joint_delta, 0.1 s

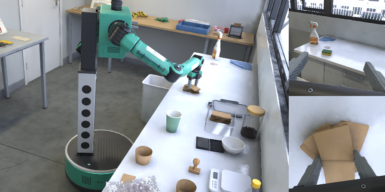R joints 60 15 -70 73 -121 91 -69, 651 -47 40, 0 0 -100, 85 53 0, 61. L joints -40 11 81 135 110 -56 132, 255 554 327, 100 -5 -7, -6 -100 -7, 110. Torso joints 735. Base. Camera -22 -2029 920, 14 89 -44, 99 -11 10

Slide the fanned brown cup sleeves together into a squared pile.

R506506486507511495422490 B500500500
